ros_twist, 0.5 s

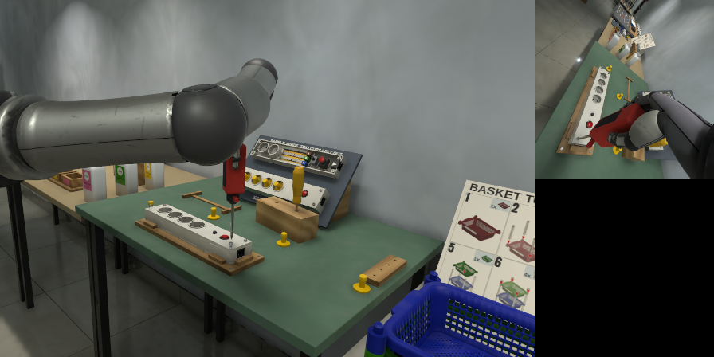R 479 -259 251, 0 2 -100, 66 75 1, 37, tips 11 18 105, 18 69 107, 3 66 106, -10 67 102. Base. Camera -215 -688 433, 87 43 -26, 45 -89 5

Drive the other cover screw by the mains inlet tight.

twist: {linear: {x: 0.000, y: 0.001, z: -0.028}, angular: {x: 0.00, y: 0.00, z: 0.00}}
gripper: {position: 0.022}
thumb: {thumb_x: 0.000, thumb_y: 0.000, thumb_z: 0.000}
index: {index_x: 0.000, index_y: 0.000, index_z: 0.000}
middle: {middle_x: 0.000, middle_y: 0.000, middle_z: 0.000}
ring: {ring_x: 0.000, ring_y: 0.000, ring_z: 0.000}
cmd_vel: {linear: {x: 0.000, y: 0.000}, angular: {z: 0.000}}
